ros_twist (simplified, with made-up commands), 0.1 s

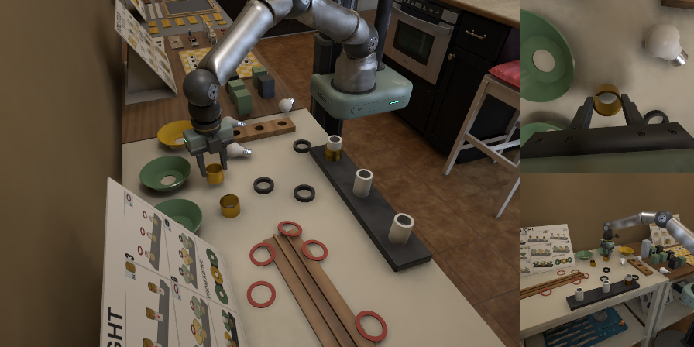R 370 -588 869, 1 0 -100, -18 98 0, 46. Base. Camera 1051 -658 1424, -73 21 -65, 30 95 -3

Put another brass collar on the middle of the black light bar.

twist: {linear: {x: 0.085, y: 0.150, z: 0.148}, angular: {x: 0.00, y: 0.00, z: 0.13}}
gripper: {position: 0.036}
cmd_vel: {linear: {x: 0.000, y: 0.000}, angular: {z: 0.00}}
